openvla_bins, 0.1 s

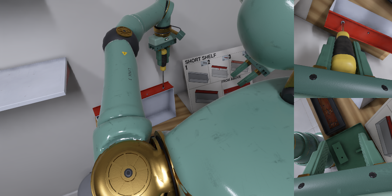R 371 -79 702, -61 61 50, -5 -66 75, 54. L 71 -163 759, 8 75 65, -81 43 -40, 29. Base. Camera 1568, -7 -75 -66

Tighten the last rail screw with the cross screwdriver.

128 128 128 128 128 128 125 128 127 128 124 98 102 0 128 128 128
